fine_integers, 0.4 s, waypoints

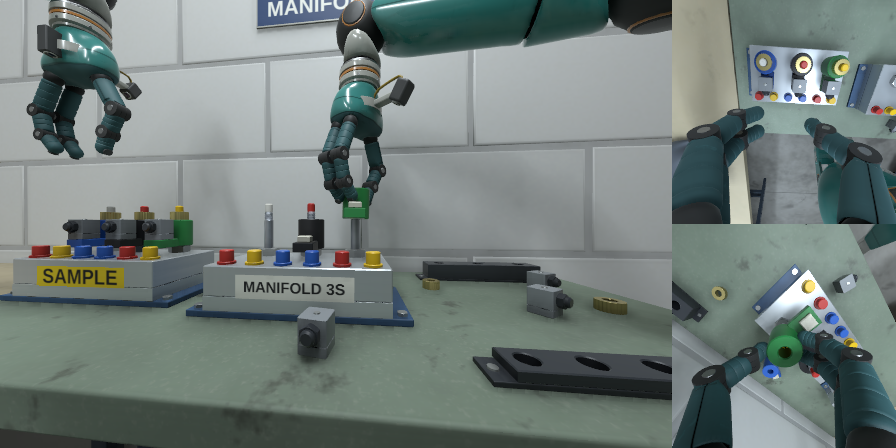R 505 13 149, -3 3 -100, -78 63 4, 29, tips 0 -24 145, 12 22 147, -12 22 147. L 463 397 217, 1 -1 -100, 0 -100 1, 44, tips 0 32 146, 12 -30 147, -12 -30 147. Base. Head 6 0. Camera 183 9 105, 99 10 0, 10 -99 0
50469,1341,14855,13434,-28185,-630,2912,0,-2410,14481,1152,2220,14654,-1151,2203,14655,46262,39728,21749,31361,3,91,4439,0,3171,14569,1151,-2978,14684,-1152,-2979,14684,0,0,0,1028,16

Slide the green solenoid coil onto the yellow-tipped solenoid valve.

50459,1325,11150,13423,-28182,-647,1429,0,-766,13897,1152,841,14236,-1152,824,14245,46261,39718,21751,31363,3,91,4483,0,3203,14599,1151,-3015,14691,-1152,-3015,14691,12,0,-1,1028,1
